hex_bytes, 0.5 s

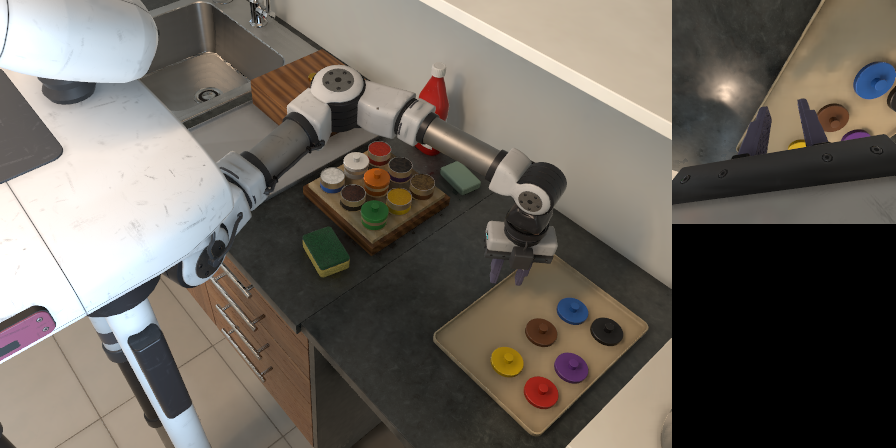R 318 874 654, -1 100 0, 99 0 -11, 34. Base. Camera 951, 1 75 67, 100 -1 0

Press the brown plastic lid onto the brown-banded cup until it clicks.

518B0691D800800800B0E800800800
